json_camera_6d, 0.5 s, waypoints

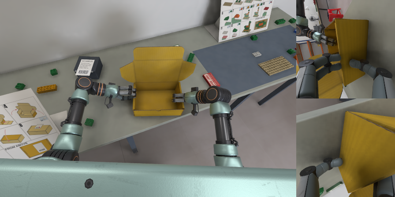R 157 0 766, -47 4 88, -88 -1 -47, 18, tips 0 -15 127, 12 23 128, -12 17 130. L -67 -12 724, 90 18 40, -44 34 83, 16, tips 0 17 128, 12 -17 130, -12 -16 130. Base. Head 2 60. Camera 682, 0 -50 -87
{"right": {"position": [0.157, 0.000, 0.766], "rotation": [0.011, 0.999, -0.043, -0.881, -0.011, -0.472], "gripper": 0.018, "thumb": [0.000, -0.015, 0.127], "index": [0.012, 0.023, 0.128], "middle": [-0.012, 0.017, 0.130]}, "left": {"position": [-0.067, -0.012, 0.724], "rotation": [-0.011, 0.925, -0.379, -0.439, 0.336, 0.833], "gripper": 0.016, "thumb": [0.000, 0.017, 0.128], "index": [0.012, -0.017, 0.130], "middle": [-0.012, -0.016, 0.130]}, "base": [0.000, 0.000, 0.000], "head": [0.034, 1.047]}

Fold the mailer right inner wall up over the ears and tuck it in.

{"right": {"position": [0.152, -0.003, 0.769], "rotation": [0.004, 0.999, -0.033, -0.915, -0.010, -0.403], "gripper": 0.003, "thumb": [0.000, -0.009, 0.126], "index": [0.012, 0.024, 0.129], "middle": [-0.012, 0.013, 0.128]}, "left": {"position": [-0.066, -0.006, 0.733], "rotation": [-0.017, 0.925, -0.380, -0.445, 0.333, 0.831], "gripper": 0.002, "thumb": [0.000, 0.016, 0.130], "index": [0.012, 0.007, 0.116], "middle": [-0.012, -0.015, 0.131]}, "base": [0.000, 0.000, 0.000], "head": [0.033, 1.047]}
